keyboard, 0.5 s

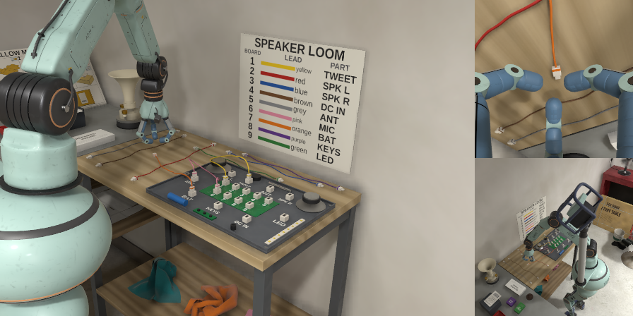R -260 546 1410, -1 100 6, -97 -3 24, 25, tips 0 -21 133, 18 10 132, -18 10 132. Base. Camera 603, 1 39 92, 100 -2 0

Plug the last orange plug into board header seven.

> a4 f26 w8 q5
